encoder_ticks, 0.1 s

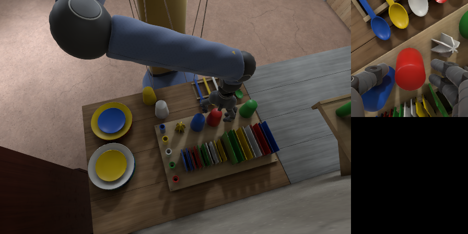R joints 89 18 -115 100 -65 -6 120, 691 -2 91, 1 0 -100, 62 78 1, 77, tips 0 -50 177, 15 49 178, -15 49 178. Torso joints 858. Base. Camera 983 -315 927, -37 14 -92, 33 94 1
3059,2257,735,3191,1313,1975,3408,77,0,-50,177,15,49,178,-15,49,178,858,0,0,2048

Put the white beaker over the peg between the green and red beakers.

3059,2257,735,3191,1313,1975,3408,82,0,-53,177,15,52,178,-15,52,178,858,0,0,2048
